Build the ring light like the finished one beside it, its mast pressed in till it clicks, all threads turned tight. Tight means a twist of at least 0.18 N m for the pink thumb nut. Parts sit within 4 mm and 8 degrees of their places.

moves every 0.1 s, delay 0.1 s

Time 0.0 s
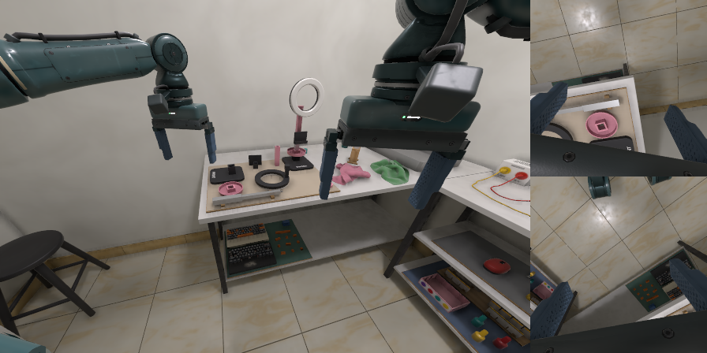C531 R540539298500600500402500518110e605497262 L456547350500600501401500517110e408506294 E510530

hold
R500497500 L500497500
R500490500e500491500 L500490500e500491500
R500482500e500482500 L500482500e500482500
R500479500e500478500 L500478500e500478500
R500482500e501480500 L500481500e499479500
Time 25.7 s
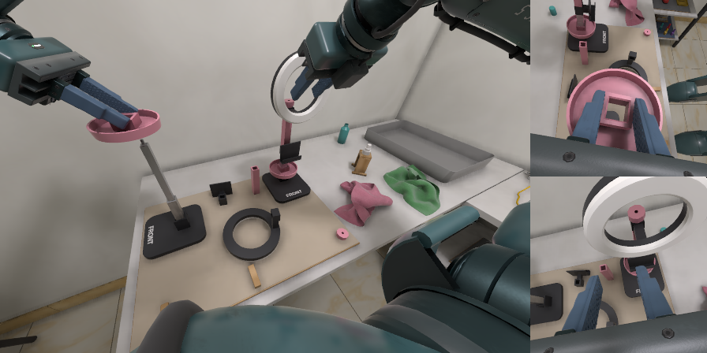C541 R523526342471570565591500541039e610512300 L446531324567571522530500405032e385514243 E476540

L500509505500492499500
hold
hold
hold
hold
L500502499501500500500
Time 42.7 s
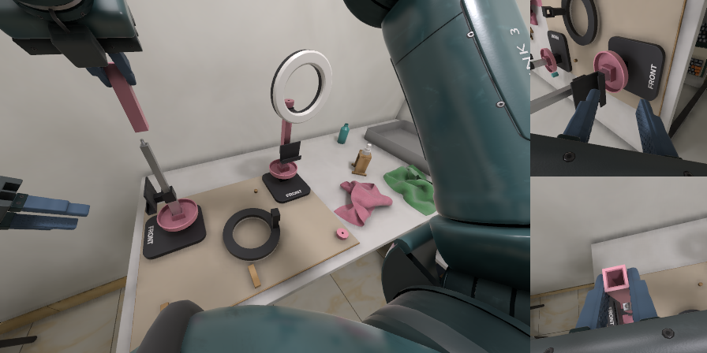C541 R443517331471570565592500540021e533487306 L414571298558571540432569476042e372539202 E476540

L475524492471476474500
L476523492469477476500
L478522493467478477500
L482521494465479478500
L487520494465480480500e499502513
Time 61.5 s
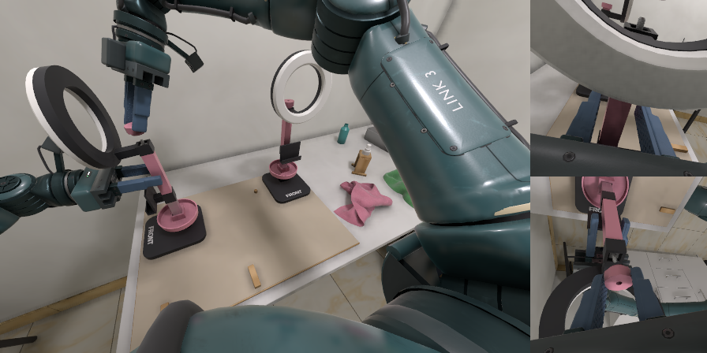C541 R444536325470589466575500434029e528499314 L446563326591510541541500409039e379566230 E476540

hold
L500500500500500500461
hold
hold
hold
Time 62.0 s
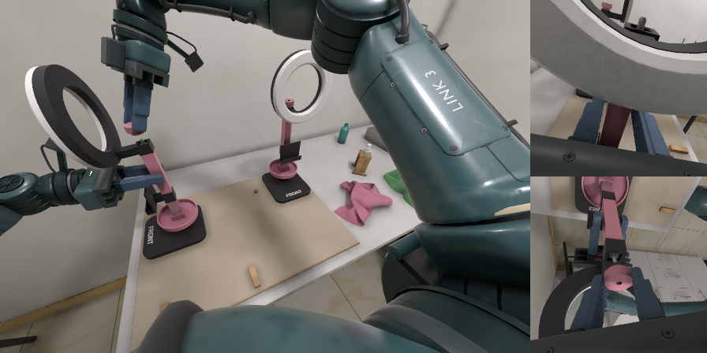C541 R444536325470589466575500434029e528499314 L446563326591510541541500409022e379566230 E476540

hold
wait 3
R500503500501500500500
R500506500501501500500
R500506500
R500505501
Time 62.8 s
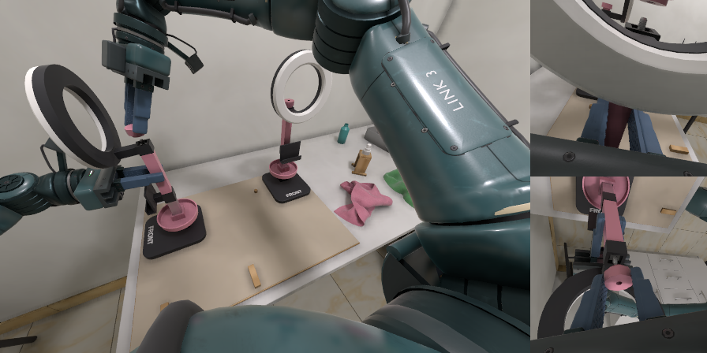C541 R444537325470589467574500433029e529499315 L446563326591510541541500409021e379566231 E476540

R500505500
R500505500
R500506500
R500506500500501500500
R500505500500507500500
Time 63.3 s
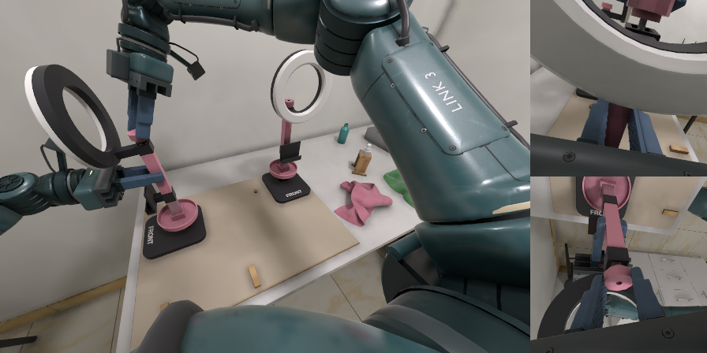C541 R444540325469589467574500433029e530500315 L446563326591510541541500409021e379566230 E476540

R500503499500516500500 L500500499
R500503499500529499500
R500503499500540499500
R500503499500548499500e518464473
R501503499500548498500
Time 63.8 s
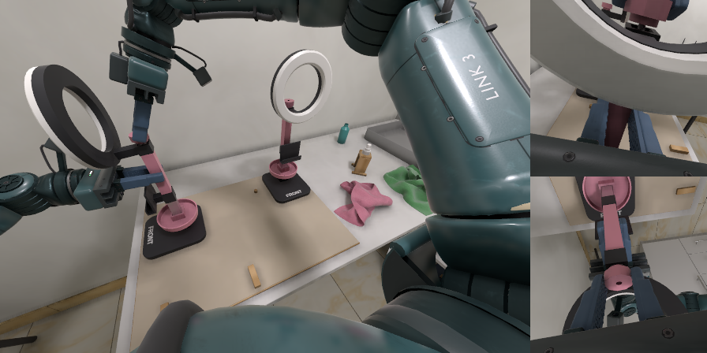C541 R444540325457589485534501406029e539488309 L446563326591511541541500409021e379566230 E476540

R501501499500531498500
R501498499500512499500
hold
hold
R500498499500500499516
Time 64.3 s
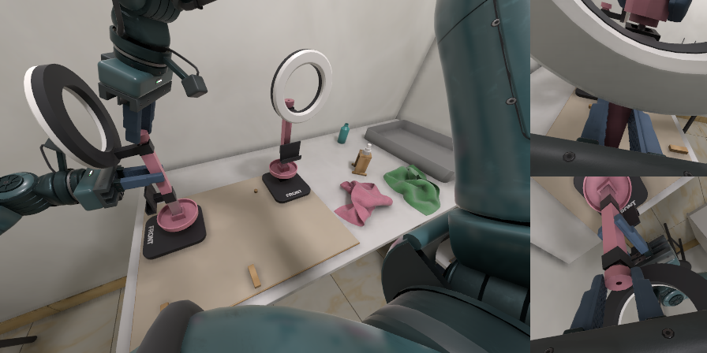C541 R444540325455589502497501400029e540482302 L446562325591511541541500409021e379566230 E476540

hold
hold
hold
R500501500499500499500
R500502500497499492497
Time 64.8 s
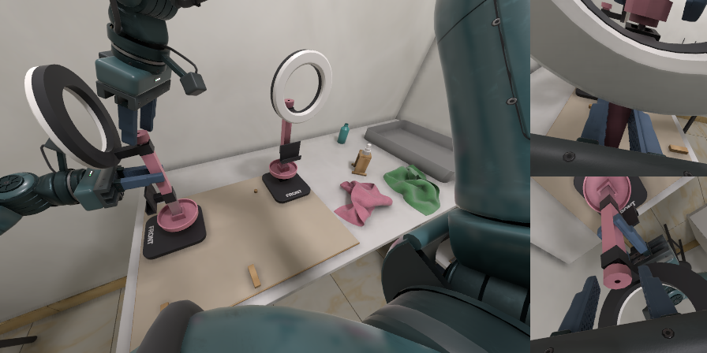C541 R444539325456590502497501400045e539482302 L446563326591511541541500409021e379566230 E476540

R500503499495499484500
R500503499495498480500
R501503499496494481500
R501502499502475490500
R501501499507455499500
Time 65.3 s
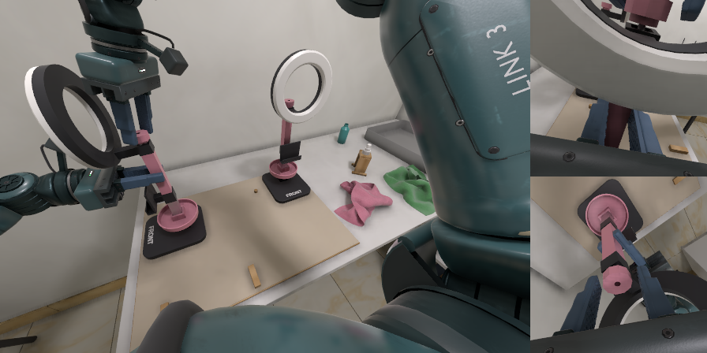C541 R444541325483598493505494400042e524488302 L446563325591511541541500409021e379566230 E476540

R501500500509444504500
R500500500509442505500
R500500500509442505500
R500500500510442505500
R500500501510442505500e502507507
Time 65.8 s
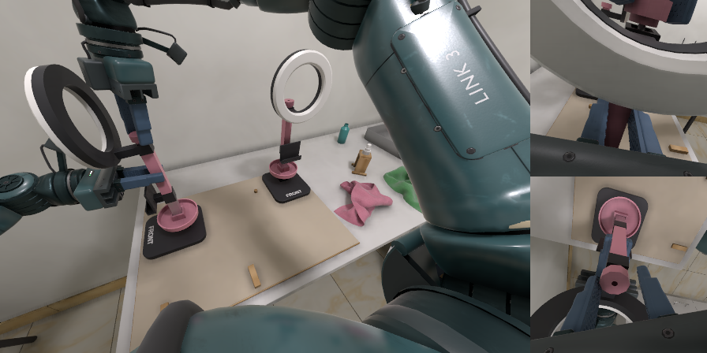C541 R444541324484598493588511454042e525494308 L446563325591511541541500409021e379566230 E476540

R500500500509442505500
R500499500509443505500
R500500500510442505500
R500500500510442505500
R499500500509442504500
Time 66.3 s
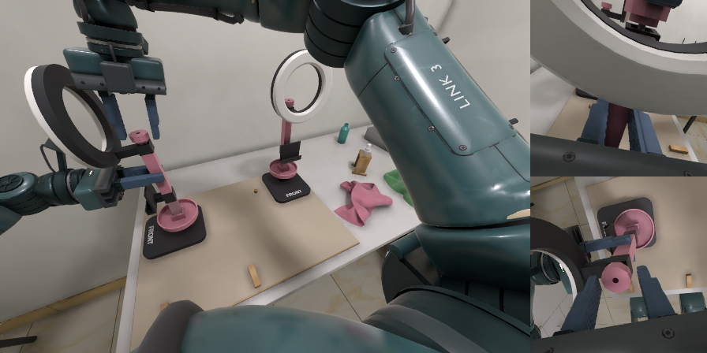C541 R445541324484598493580517558042e526498313 L446562325591511541541500409021e379566230 E476540

R499500500509442504500e499507504
R500500499509442505500
R500500500509442505500
R500501500510442505500
R500501500510442505500
